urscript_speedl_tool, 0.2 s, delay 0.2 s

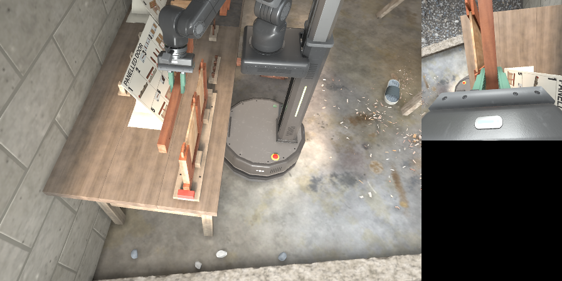R -125 756 708, -5 95 -31, -99 -1 14, 24. Base. Camera 1849, -1 83 55, 100 2 0

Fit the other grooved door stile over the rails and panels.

speedl(in_tool([0.000, 0.000, 0.000, 0.00, 0.00, 0.00]), a=5)
rq_move(255)
set_base([0.000, 0.000, 0.00])
